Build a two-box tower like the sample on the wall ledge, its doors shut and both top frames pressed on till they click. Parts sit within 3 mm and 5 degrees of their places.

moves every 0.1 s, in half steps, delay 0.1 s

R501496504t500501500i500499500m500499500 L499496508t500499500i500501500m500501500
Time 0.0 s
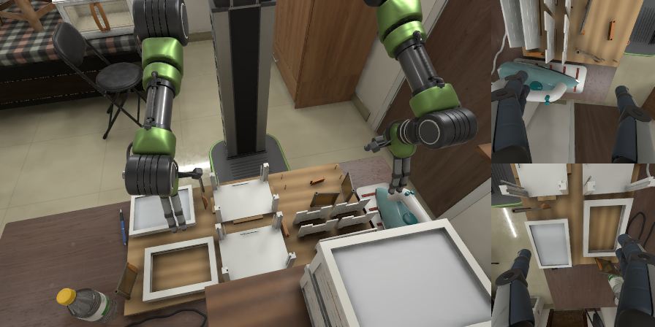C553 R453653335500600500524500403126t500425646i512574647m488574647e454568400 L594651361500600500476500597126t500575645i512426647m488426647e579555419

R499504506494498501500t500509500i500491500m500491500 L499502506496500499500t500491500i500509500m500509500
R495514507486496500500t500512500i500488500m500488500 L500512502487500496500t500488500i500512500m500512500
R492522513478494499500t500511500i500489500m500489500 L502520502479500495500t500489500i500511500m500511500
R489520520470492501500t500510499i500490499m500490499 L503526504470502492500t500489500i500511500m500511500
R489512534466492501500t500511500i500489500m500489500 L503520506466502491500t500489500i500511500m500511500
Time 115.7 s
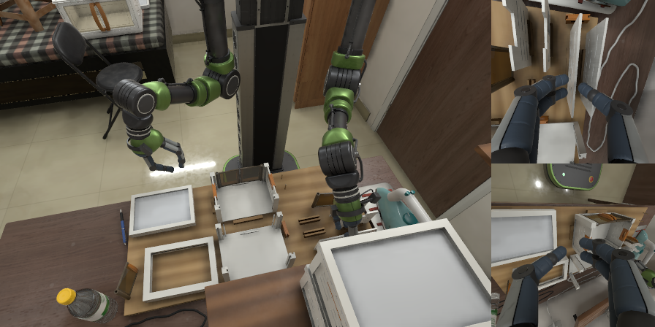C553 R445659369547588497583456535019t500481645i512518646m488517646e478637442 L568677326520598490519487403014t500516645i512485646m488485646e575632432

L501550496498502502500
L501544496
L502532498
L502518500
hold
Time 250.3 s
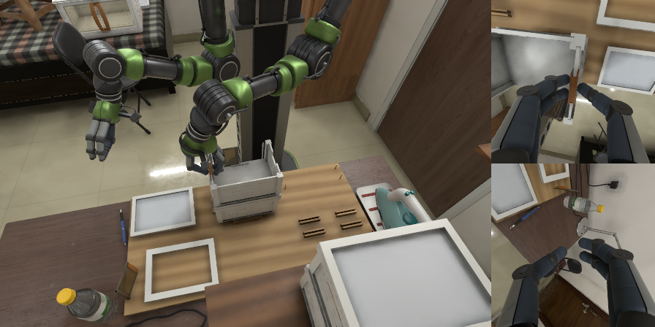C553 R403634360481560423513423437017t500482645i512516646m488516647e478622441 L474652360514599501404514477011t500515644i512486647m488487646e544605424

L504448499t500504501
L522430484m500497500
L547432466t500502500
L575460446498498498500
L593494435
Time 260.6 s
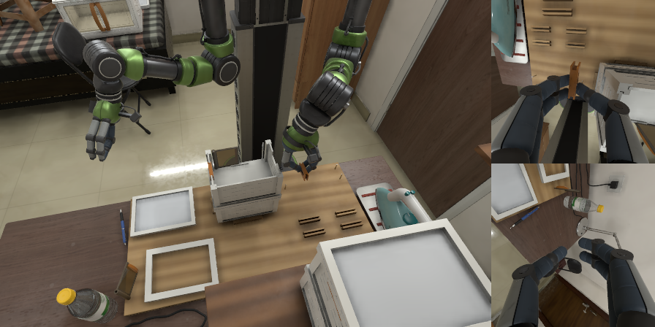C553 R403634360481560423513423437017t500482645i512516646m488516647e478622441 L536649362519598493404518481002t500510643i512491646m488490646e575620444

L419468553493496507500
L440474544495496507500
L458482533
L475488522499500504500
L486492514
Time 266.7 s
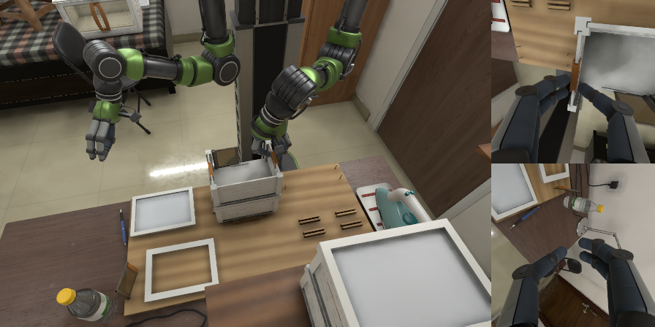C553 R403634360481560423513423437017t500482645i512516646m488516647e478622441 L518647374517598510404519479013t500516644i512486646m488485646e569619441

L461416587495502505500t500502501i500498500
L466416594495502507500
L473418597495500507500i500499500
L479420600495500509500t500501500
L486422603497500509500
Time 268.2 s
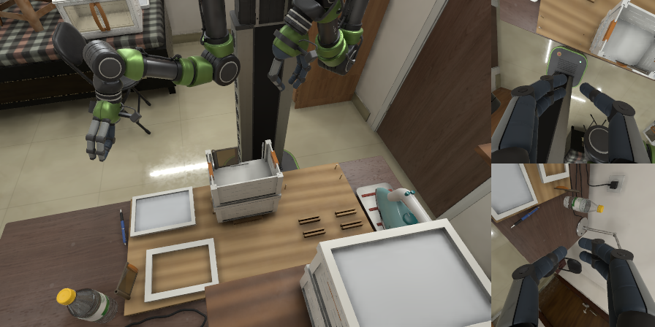C553 R404634360481560423513423437017t500482645i512516646m488516647e478622441 L530611400506600500412505452019t500519645i512482646m488482646e574621452

L617512446496466490500
L620512453496466490500
L624512463498464490500
L627512470498464488500
L628512480498466488500
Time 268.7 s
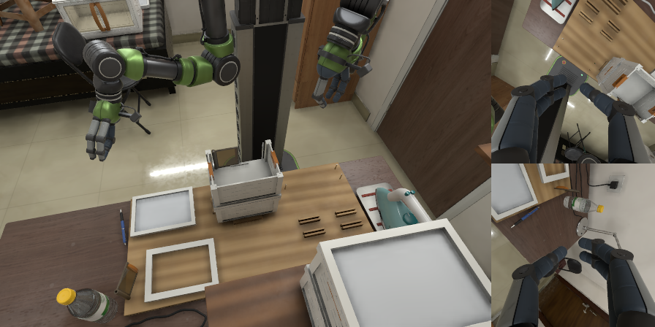C553 R404634360481560422513423437017t500482645i512516646m488516647e478622441 L555613388512599501428509431019t500519645i512482646m488482646e579622453

L630512488500466490500
L629512498500466490500
L629512508500464490500
L628512517502464490500
L628512527502464490500
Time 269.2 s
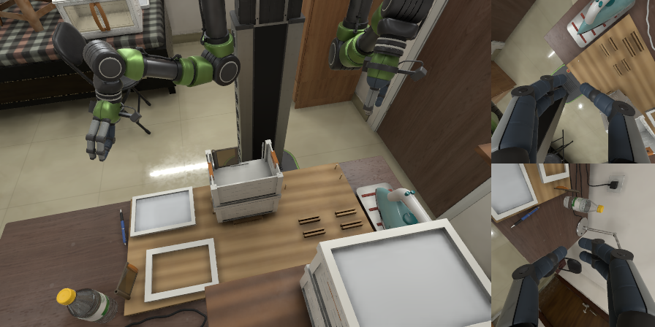C553 R404634360481560422513423437017t500482645i512516646m488516647e478622441 L584616386517598506450514414019t500519645i512482646m488482646e582622456

L625510535504466489500
L622510544504466489500
L619510552505464491500
L615512561505464491500
L610512570507464491500
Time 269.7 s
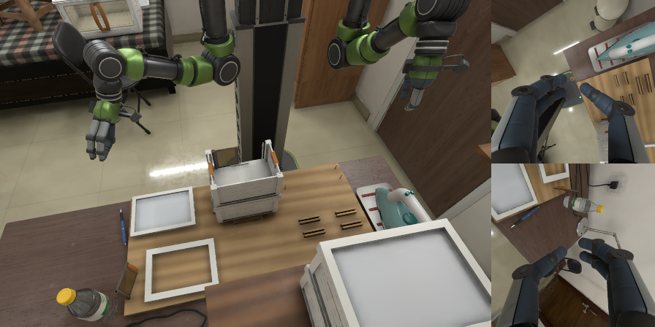C553 R404634360481560422513423437017t500482645i512516646m488516647e478622441 L611618393521597514476519405019t500519645i512482646m488482646e583622460

L605510579507464493500
L600510586507464493500
L593510593507464493500
L584510598509464493500
L577510606509464495500
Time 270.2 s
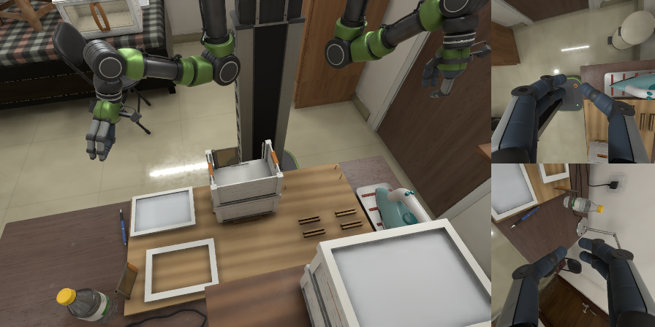C553 R404634360481560422513423437017t500482645i512516646m488516647e478622441 L634621411519595524504524403019t500519645i512482646m488482646e581622463

L570510611510464496500
L560510616510464496500
L551510620512464496500
L541510623512464496500
L534512626510464498500
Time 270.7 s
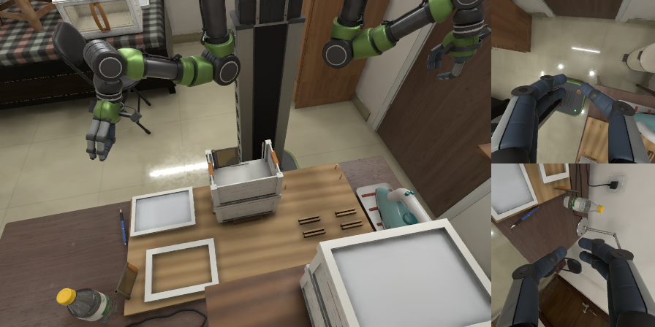C553 R404634360481560422513423437017t500482645i512516646m488516647e478622441 L648623435513593535531529410019t500519645i512482646m488482646e578622464

L524514628510464500500
L520532606511464504500
L520560566511468508500
L521580517510478513500
L516584475508488513500
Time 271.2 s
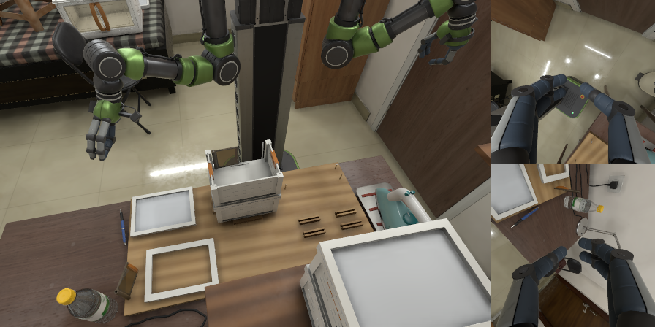C553 R404634360481560422513423437017t500482645i512516646m488516647e478622441 L653628459501590543554536424019t500519645i512482646m488482646e575622464

L512572458505496509500
L506554459503500508500
L502534471
L500518486
hold
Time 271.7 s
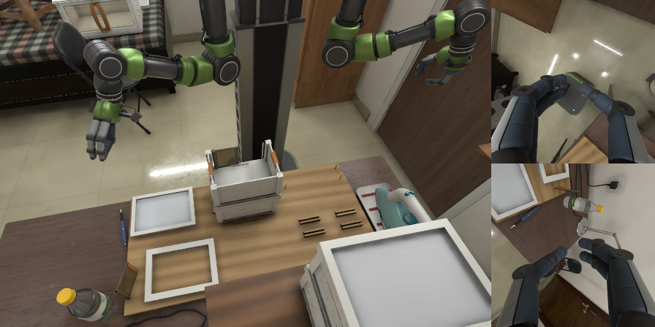C553 R404634360481560423513423437017t500482645i512516646m488516647e478622441 L656643453491588547554544428019t500519645i512482646m488482646e577622464

hold
hold
B500499500
L500498502 B500495500
B500487500
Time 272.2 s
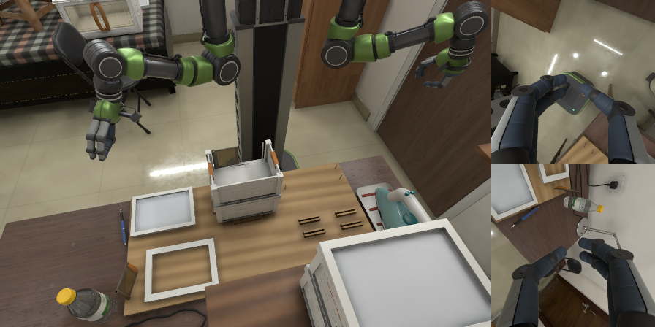C553 R404634360481560422513423437017t500482645i512516646m488516647e478622441 L656644452491588547554544428019t500519645i512482646m488482646e576622464

B500477500
B500468499
B501459499
B501452499
B501446499
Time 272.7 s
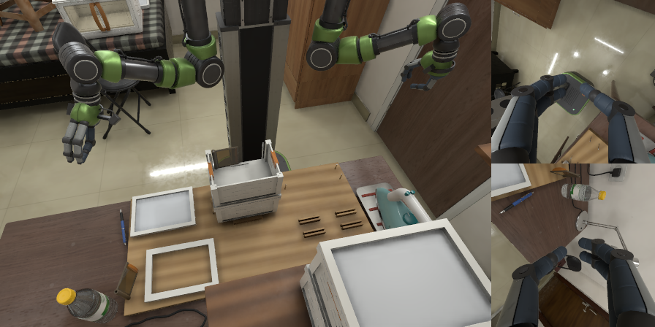C553 R388634357481560422513423437017t500482645i512516646m488516647e464622438 L640644448491588547554544428019t500519645i512482646m488482646e563622461

B500442499
B500438499
B501436499
B501435499
B501435499
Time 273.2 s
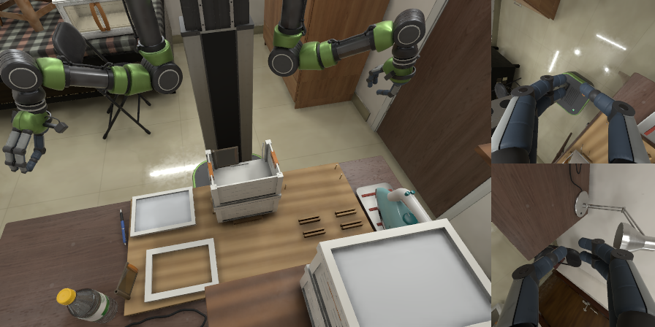C553 R355634350480560423513423437017t500482645i512516646m488516647e433622431 L607644440492588547554544428019t500519645i512482646m488482646e531622453

B500437499
B501440499
B501445499
B500451499
B500458499
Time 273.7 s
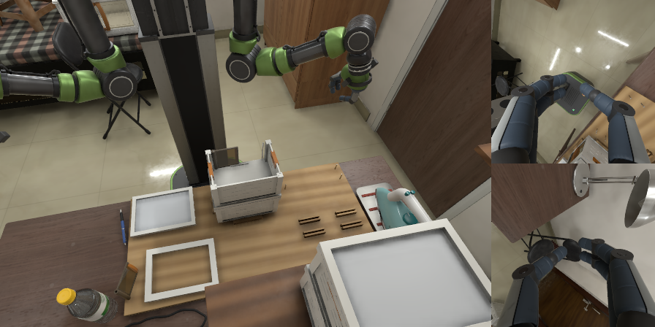C553 R321634342480560423512423437017t500482645i512516646m488516647e400622424 L574644432492588547553544428019t500519645i512482646m488482646e498622446

B500465500
B501474500
B500483500
B500492500
hold
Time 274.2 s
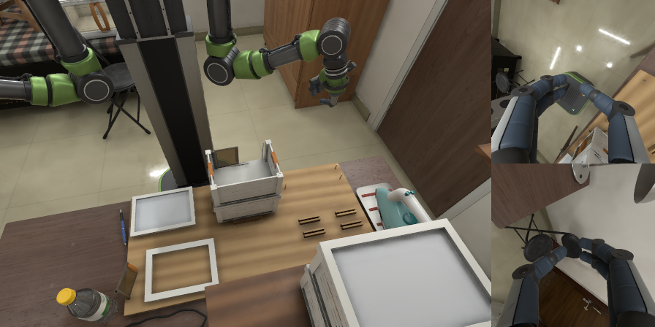C553 R306634339480560423512423437017t500482645i512516646m488516647e383622420 L559644429492588547553544428019t500519645i512482646m488482646e482622442

hold
hold
hold
hold
R486498528
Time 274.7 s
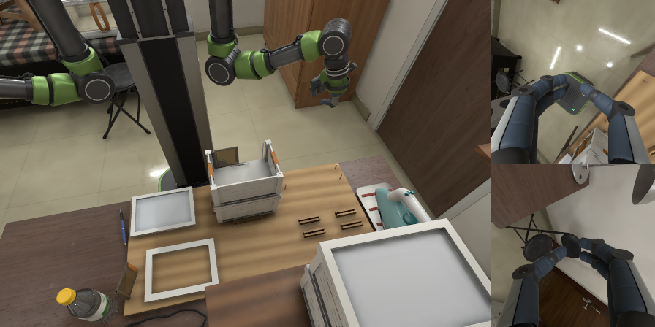C553 R307634340480560423513423437017t500482645i512516646m488516647e382622420 L560644429492588547553544428019t500519645i512482646m488482646e481622442

R479492558
R472486593
R474482609502500500500
R490488609506494499500
R515496587510486498500
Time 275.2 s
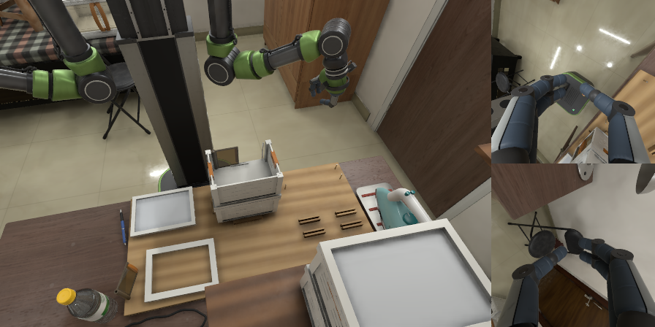C553 R302632355480561423513424437017t500482645i512516646m488516647e385622420 L560644429492588547553544428019t500519645i512482646m488482646e481622442

R545514531516476500500
R569528473522470501500
R585536436525464502500
R594538425525464504500
R599536430523464507500
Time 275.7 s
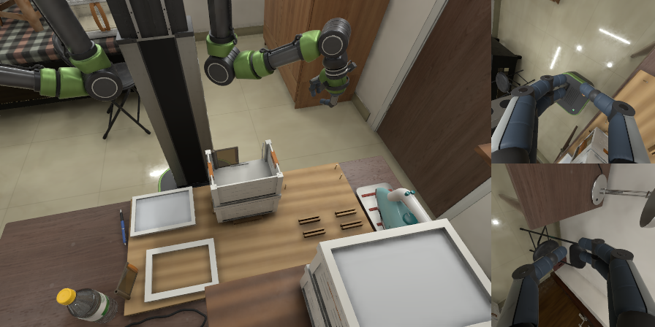C553 R315637356495571430527433430017t500482645i512516646m488516647e389621423 L560644429492588547553544428019t500519645i512482646m488482646e481622442

R602534438524464510500
R603532446522462513500
R604530454520462513500
R605526461519462515500
R604524468517462518500
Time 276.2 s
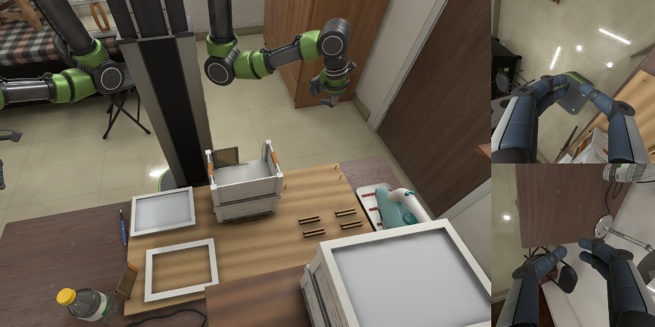C553 R338644343506583444552450431017t500482645i512516646m488516647e387621429 L560644429492588547553544428019t500519645i512482646m488482646e481622442

R604522476515462520500
R601520482513462520500
R599516489509462521500
R598512493508462523500
R597510497506462523500
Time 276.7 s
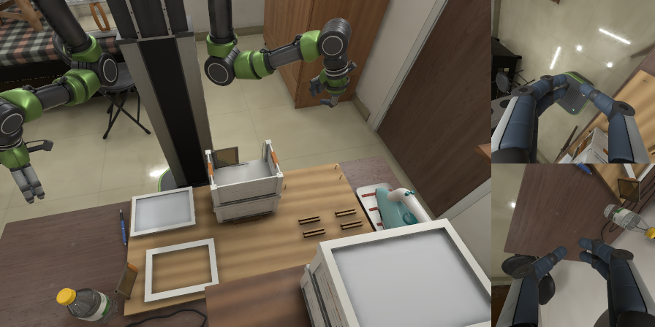C553 R361649339506589456577467445017t500482645i512516646m488516647e381620435 L560644429492588547553544428019t500519645i512482646m488482646e481622442

R593508502504462524500
R592506506502462524500
R591504510499462522500
R587502515495462523500
R586498517493462523500
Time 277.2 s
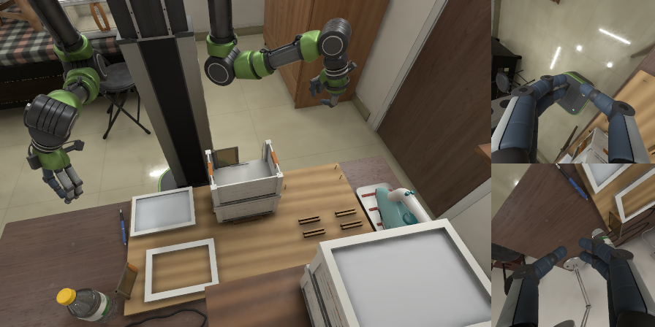C553 R382651339501591458594485469017t500482645i512516646m488516647e373620436 L560644429492588547553544428019t500519645i512482646m488482646e481622442

R584496521491462522500
R584496521491464522500
R587506515489464522500
R591518498491468520500
R584542469496480515500
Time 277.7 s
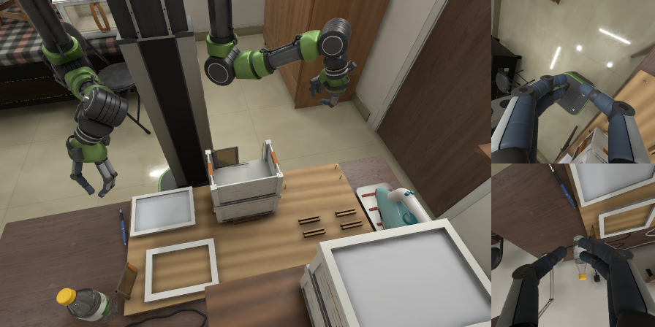C553 R401651343497588452600502497017t500482645i512516646m488516647e365620433 L560644429492588547553544428019t500519645i512482646m488482646e481622442

R571560438502494512500
R556570415507504507500
R543570400511510504500
R532566394512514502500
R523560389512516502500
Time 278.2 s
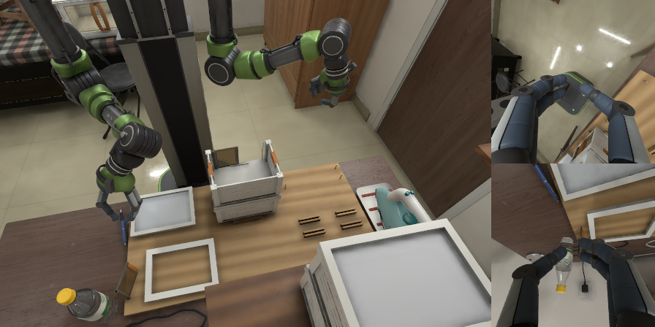C553 R416665327491589455599510499017t500482645i512516646m488516647e378622417 L560644429492588547553544428019t500519645i512482646m488482646e481622442

R515550386512516502500
R507542390512516502500
R499530403510516500500
R496520422508512501500
R494510448506508499500
